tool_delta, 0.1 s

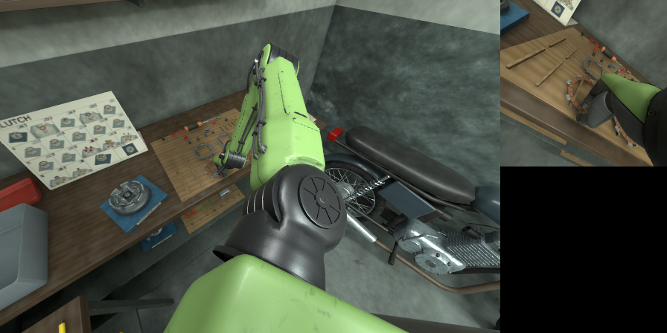R -127 627 449, 0 100 0, -60 0 80, 2, tips 15 35 124, 16 61 125, 7 44 71, -10 40 62. Base. Head -66 52. Camera 652, 0 79 61, 100 0 0

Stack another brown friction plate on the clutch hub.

R500500500500500500498t501514495i502487495m500500496r500500496 B500500500
